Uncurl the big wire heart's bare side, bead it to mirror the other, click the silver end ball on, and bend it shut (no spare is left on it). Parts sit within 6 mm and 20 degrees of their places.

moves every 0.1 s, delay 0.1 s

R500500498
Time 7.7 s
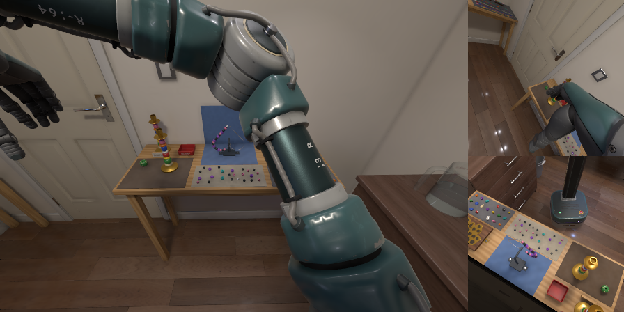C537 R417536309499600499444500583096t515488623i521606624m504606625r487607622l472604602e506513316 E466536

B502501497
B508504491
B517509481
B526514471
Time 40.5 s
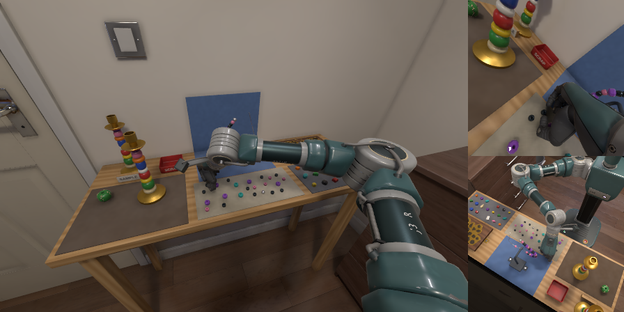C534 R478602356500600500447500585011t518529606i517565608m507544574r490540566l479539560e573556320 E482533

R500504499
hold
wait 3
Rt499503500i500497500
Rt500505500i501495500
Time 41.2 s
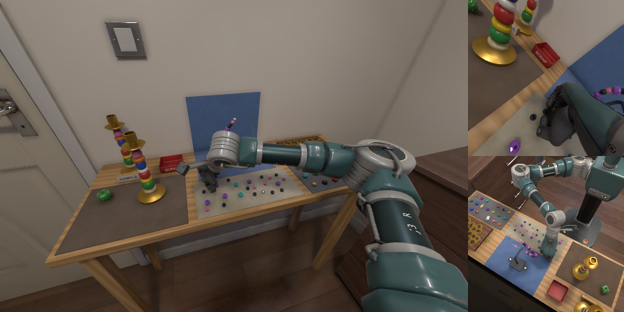C534 R478603356500600500447500585011t518529606i517565608m507544574r490540566l479539560e573557320 E482533

hold
R499500499i500495500
Ri500495500
Rt500501500
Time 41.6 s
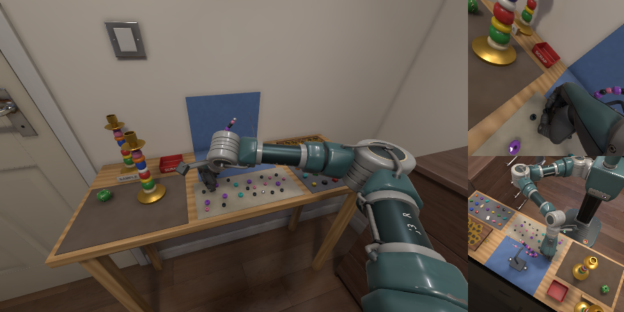C534 R478603356500600500447500585003t518534607i518560608m507544574r490540566l479539560e573557320 E482533

Rt500499500i500500501
Rt500501498i500499499m500500499r500500499l500500499
R500499499t500502498i500498498m500500497r500500497l500500497
R499494499l501500497
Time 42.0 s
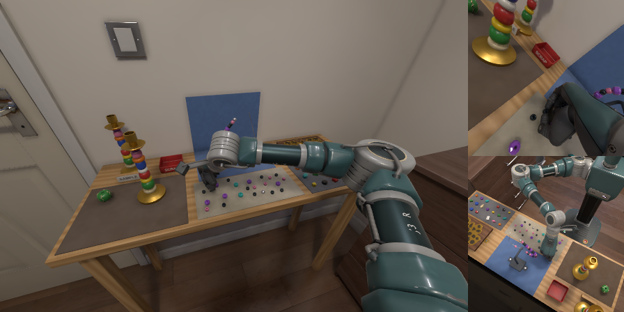C534 R478603356500600500447500585003t518533606i518558607m507544574r490540565l479539559e573557320 E482533

R500486499t500502499i500497499m500500497r500500497
R501474499500500499500t500501500i500498500m500500497r500500497l501501498
R505465501501500497500m500500497
R512458503501500496500r500501498l500501499
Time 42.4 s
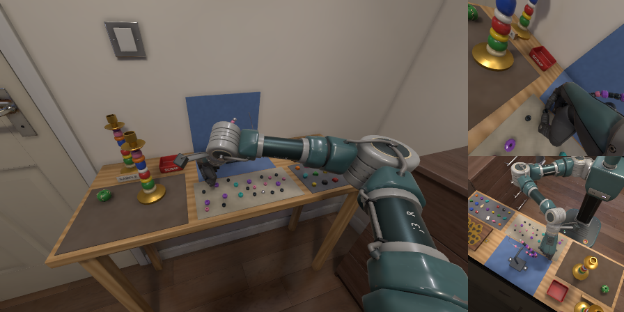C534 R479596356501600500447500585002t518534606i518557607m507544569r490540562l479540556e573554319 E482533

R520454504501500495500i500498499
R527453505501500495500
R529454506502500495500
R529455507502500495500
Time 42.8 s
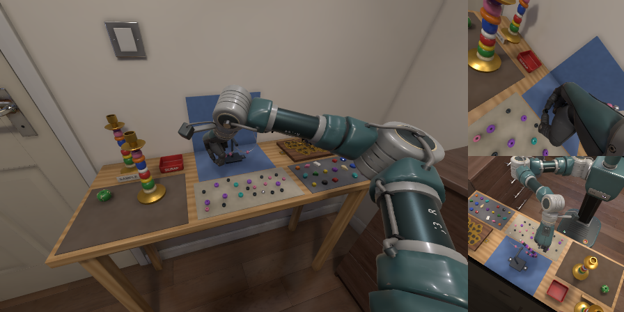C534 R488577358508600502447502585002t518534606i518557607m507544568r490541560l479540555e576546317 E482533

R528455507501500495500
R529455506501500494500
R529455507502500494500e505481491
R528456511502500495500
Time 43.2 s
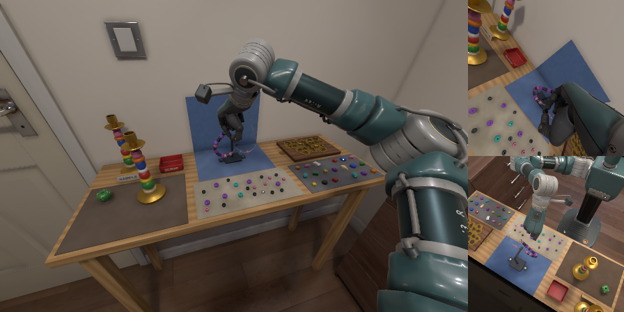C534 R501558361515599504447504585002t518534606i518557607m507544568r490541560l479540555e579540313 E482533

R526460518501500495500
R518472532501500495500
R510485543502500495500
R504497542502500495500
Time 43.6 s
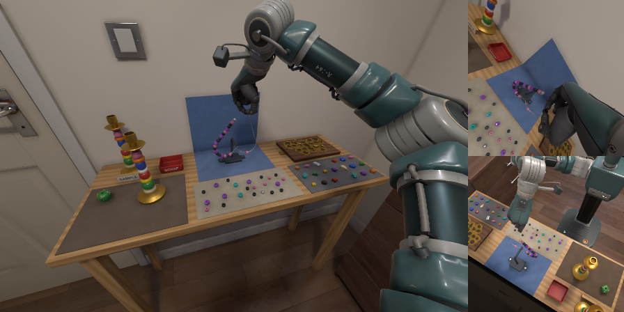C534 R510544372522597506448507585002t518534606i518557607m507544568r490541560l479540555e578533312 E482533

R502503533502500495500t500502499i500497499
R502507520m500500499l500500499
R502508509t501503499i501496499r499501499
R501505502m500500498r499501498l500500498
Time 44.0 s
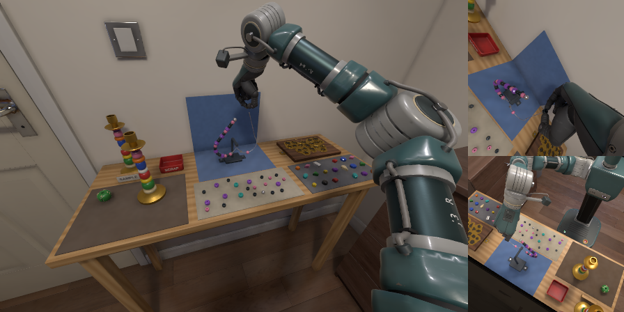C534 R512546384527596507448508585001t518534606i519557608m507544568r490541560l479540555e571532315 E482533

Rt500502499i500498499m500500499r500501499l500500499
hold
Rm500500501r500500501l501500501
hold
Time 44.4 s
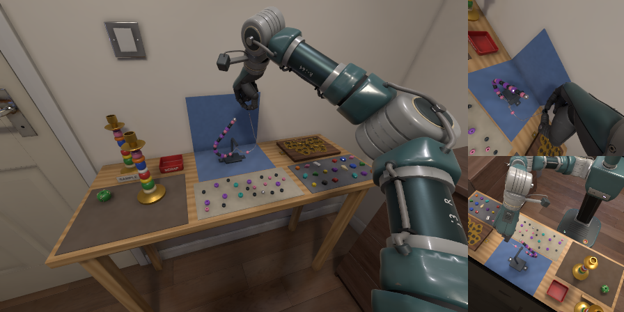C534 R512547385527596508448508585001t518534606i518557608m507544566r490542559l478540553e571533315 E482533

hold
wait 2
R500502500
R502505500
R502505500
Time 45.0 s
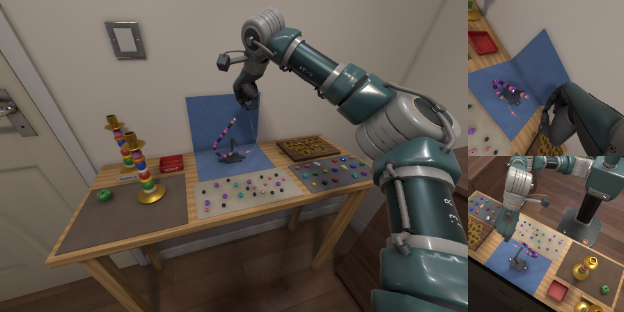C534 R512547385527596508448508585001t518534606i518557608m507544567r490542560l479540554e571533315 E482533

R501503499
R500503499
R500503499
R500503499
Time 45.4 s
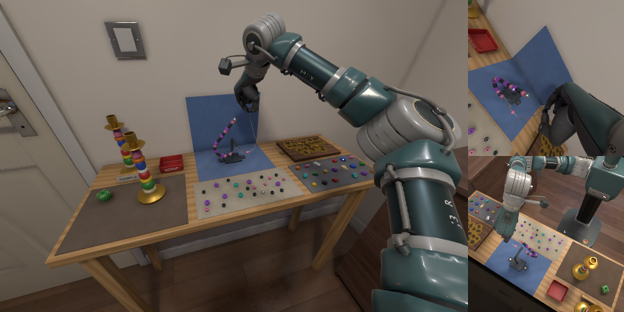C534 R513549385527596508448508585001t518534606i518557608m507544567r490542560l479540554e572535315 E482533

R500503499
R500502499
hold
hold
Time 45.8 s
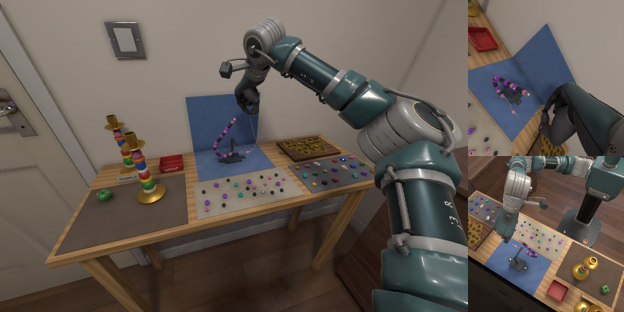C534 R514551386527596508448508585001t518534606i518557608m507544567r490542560l479540554e573535315 E482533

R500501498t500501500
R500502499i500499500
R500502499t500499500i500501500
Rt500499500i500502500
R499497498t500498500i500502500
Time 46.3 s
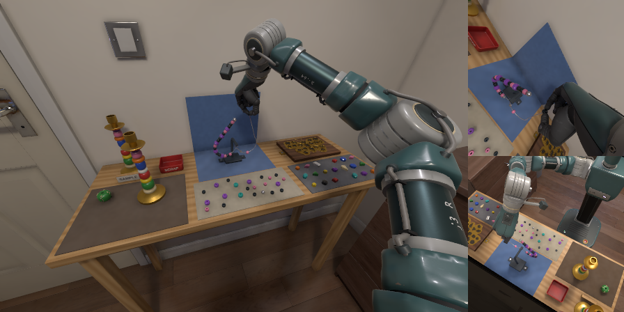C534 R514551386527596508448508585002t518534606i518557608m507544567r490542560l479540554e573536315 E482533

R498493498t500497501i500502500
R496486498t500494501i499506500m500500501r500500501l500500501
R495482495t500497500m500500504r500500502l500499502
R501486484m500500505l500498503
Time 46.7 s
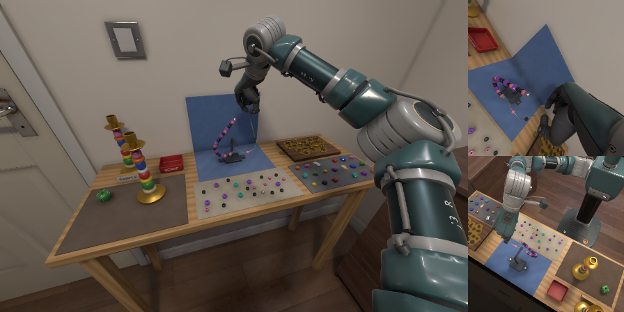C534 R513549385527596508448508585007t518530607i518561608m507544567r490542560l479540555e572535315 E482533

R511494472500502501500m500500505r500500502
R520500461500505504500r500500502l500500502
R524505456500508505500r500500502
R527516460499509506500r500500502l501500502
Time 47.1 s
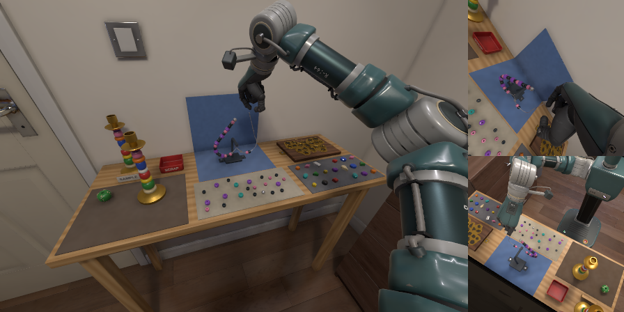C534 R517546375524597507450506587011t518529607i517565608m507544573r490542563l478539558e579534311 E482533

R529528469499510506500e541520476
R529539482499510506500m499500501r500499501
R527544492499510506500r500499501
R526548499499510506500
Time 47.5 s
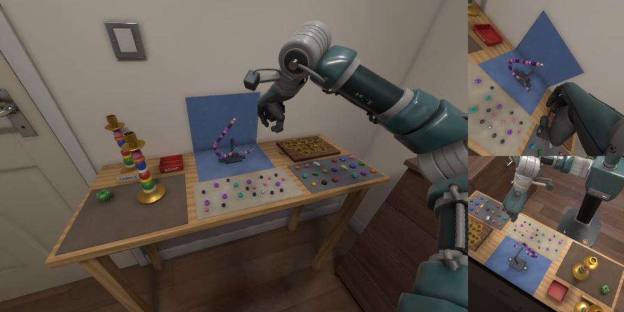C534 R529556363517599504463502593011t518529607i517565608m507544574r490541565l479539559e596542302 E482533

R526548501499510506500r500499501
R526548500499509506500
R525546500500509506500
R519544500500510506500
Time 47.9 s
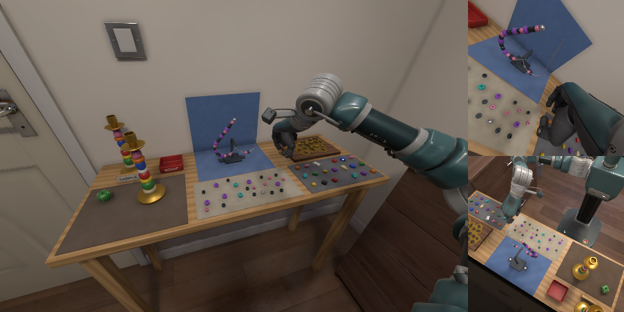C534 R539577363508600501476501597011t518529607i517565608m506544574r490540566l479539559e606553293 E482533

R513540500500510505500
R506532499500507504500
R502523499
R500511499
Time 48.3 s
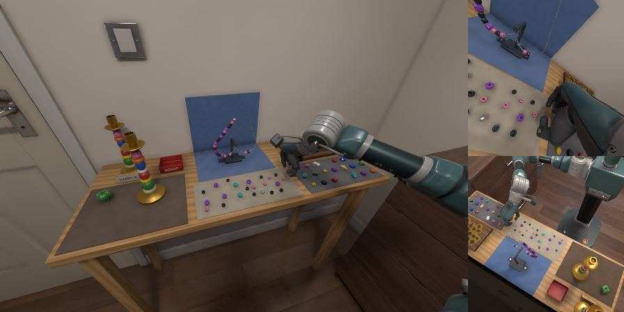C534 R545594364501600500489500599011t518529607i517565608m506544574r490540566l479539560e611559286 E482533

hold
hold
hold
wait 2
R497507498500501500500
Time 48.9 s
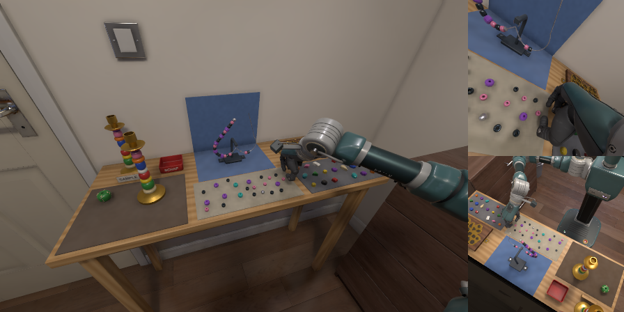C534 R546597364500600500489500599011t518529607i517565608m506544574r490540566l479539560e612560286 E482533

R495514497
R495515498
R498511498
R499508499
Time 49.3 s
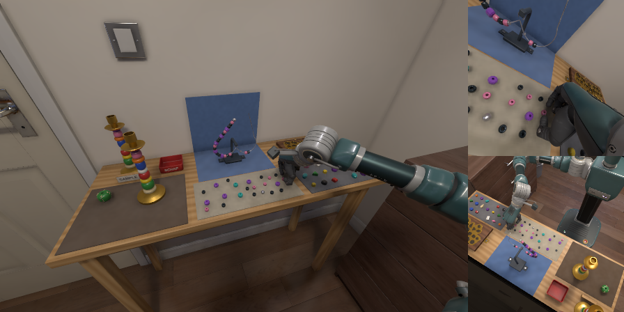C534 R544602363500600500490500599011t518529607i517565608m506544574r490540566l479539560e611561286 E482533

R500504499
R499501499
hold
Ri500501500
hold
Rt500503500i500497500
Rt500505500i500496501
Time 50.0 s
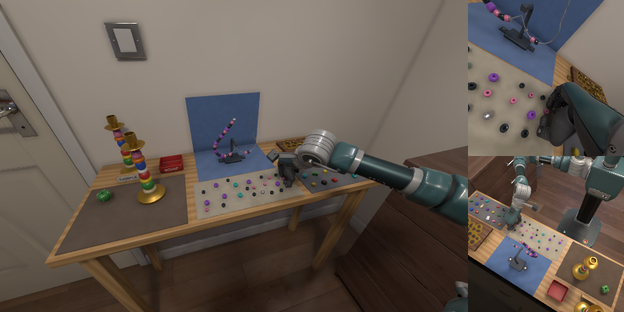C534 R544603363500600500490500599011t518529607i518565607m506544574r490540566l479539560e612561286 E482533

Ri500496501
Rt500503500i501495500
Ri501495500
Rt500501500i501495500
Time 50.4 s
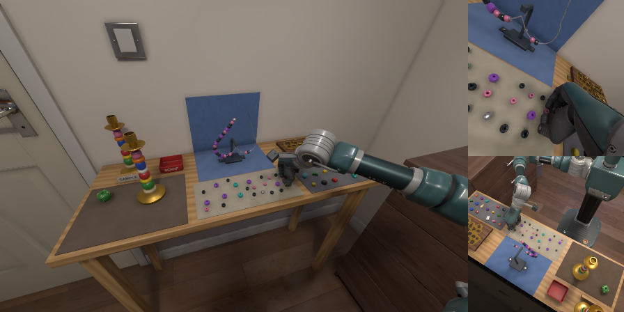C534 R544603363500600500490500599003t518534607i518560608m506544574r490540566l479539560e612561286 E482533

Rt500502500i500495500
Rt500500499i500499499m500500499r500500499
Rt500502497i500498498m500500497r500500497l500500498
hold
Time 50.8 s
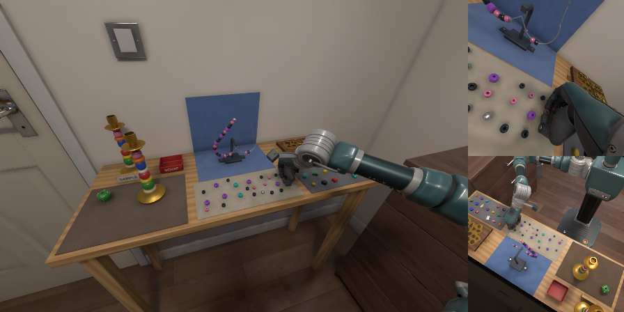C534 R544603363500600500490500599002t517534607i519558608m506544574r490540566l479539559e612561286 E482533

R500499499t500504498i500497499m500500497r500500497l501500497
R500493499m500500497r500500497
R499486499t500503500m500500497r500500497l501501497
R497475500500497498500t501502500m500500497r500500497
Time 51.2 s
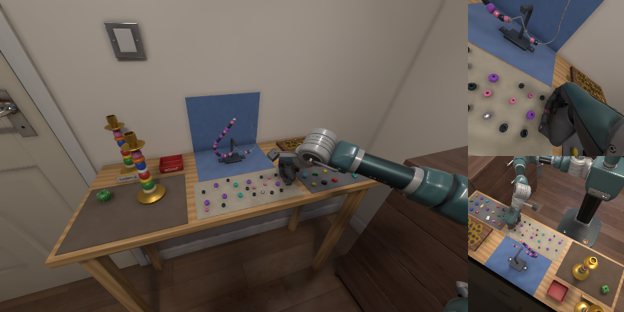C534 R544603363500600500490500599001t517535605i518557607m506544570r490540562l479539556e612561286 E482533

R495466499500494497500t500501500i500498500m500500497r500501498e496491505
R489457499500493496500m500500499l499501499e493486510
R483451499501492495500
R478450499501492494500t501503499i501497498l500501500
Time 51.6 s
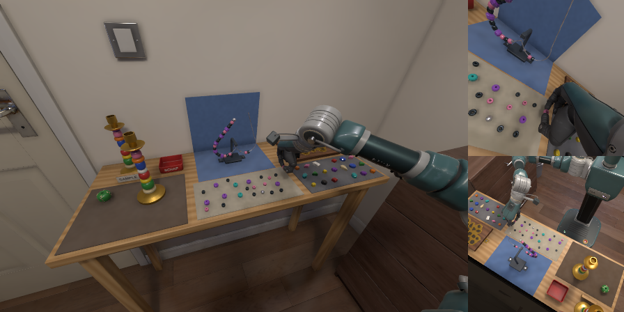C534 R541587363504600500482501598001t517534606i518557608m506544567r490541560l479540554e610557289 E482533

R477451498500492495500
R477451498500492495500
R477450498500492495500
R476450499500492495500e476473517
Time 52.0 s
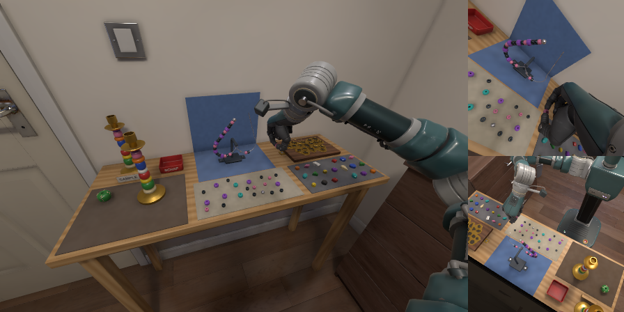C534 R533566363512599502470502596001t518534606i519557608m506544567r490541560l479541554e602549298 E482533

R476452501500492495500
R474457510501492494500
R472465521501492494500
R472479533501492495500
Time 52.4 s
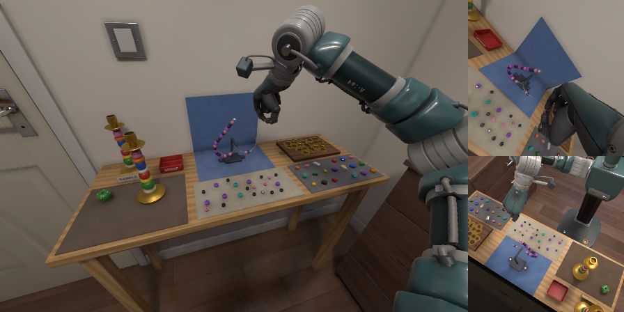C534 R522547366519598504460504591001t518534606i519557608m506544567r490541560l479541554e590538306 E482533

R475491540500492495500
R480501538500492495500t500503499i500497499r500501501
R485505530501493496500r499501500
R493507518i500496499m500500499
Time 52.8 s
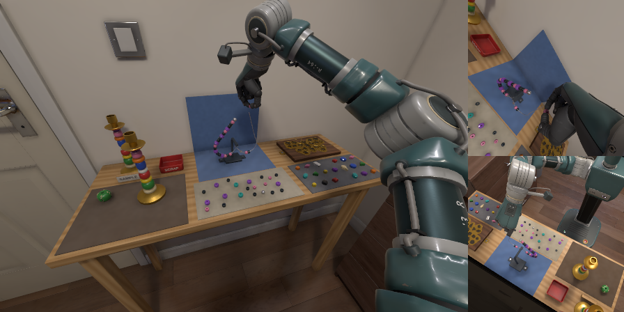C534 R513544381526596506450508586001t518534606i519557608m506544567r490541560l479541554e574532313 E482533

R499508508t500504499i501496498r500501498l500500499
R500505502t500503499m500501498
Rt500502499i501497498m500501500r500500499
R499500498m500500501r500499501l500500501
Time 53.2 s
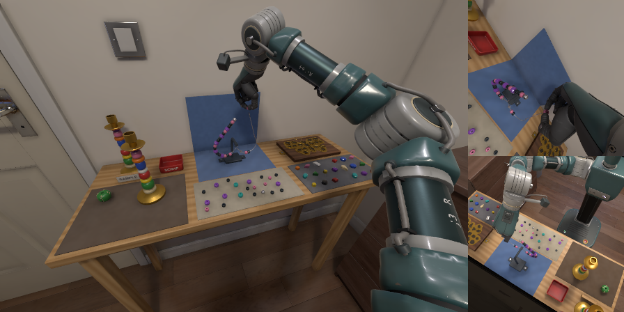C534 R512547385526596507448508585001t518535607i519557608m506544566r490542558l478541553e571533315 E482533

hold
Rm500499502
hold
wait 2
R499502499500499500500
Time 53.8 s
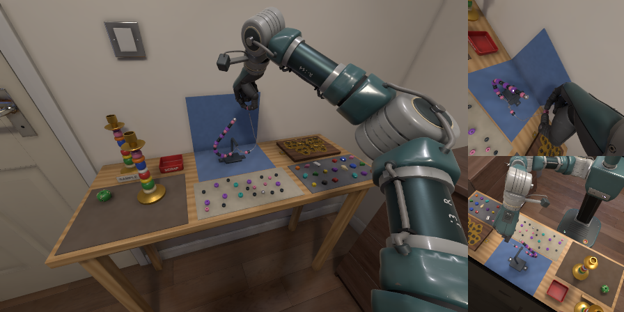C534 R512547385526596507448508585001t518534606i519557608m506543568r490541560l478541554e571533315 E482533

R500505499
R500506499
R500504499
R500503499
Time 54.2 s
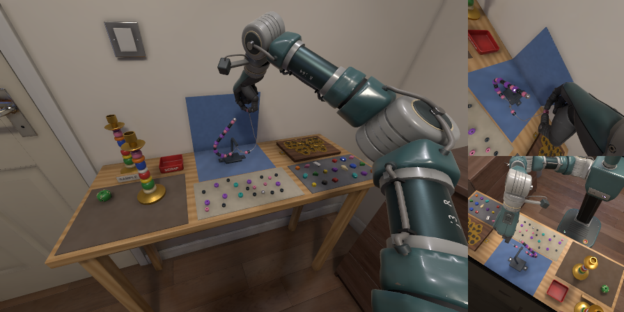C534 R512549385526596508447508585001t518534606i519557608m506543568r490541560l478541554e572534315 E482533

R501503499
R501503499
R500503499
hold
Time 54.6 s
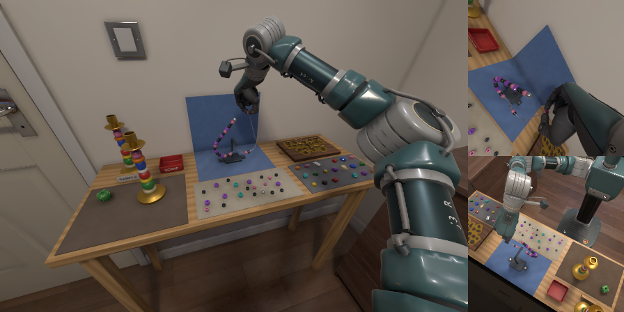C534 R513550385526596508447508585001t518534606i519557608m506543568r490541560l478541554e572535315 E482533

hold
hold
R500501498t500501499i500499499
R501502499t500501500i500499500
R501502499t500499500i500501500
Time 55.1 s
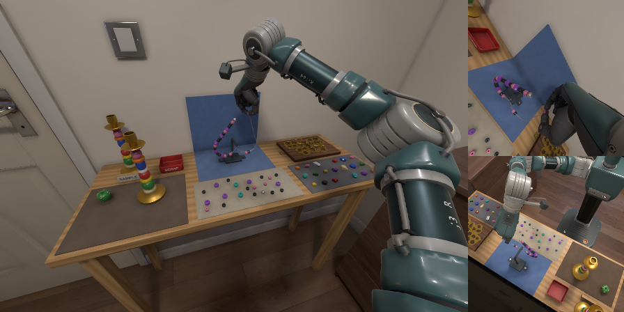C534 R513551385526596508447508585001t518534606i519557608m506543568r490541560l478541554e573536315 E482533

Rt500498500i500502500
R498497498t500497500i500503500
R497493498t500497500i500503500
R495486498t500493501i499509500m500500502r500500502l500500502
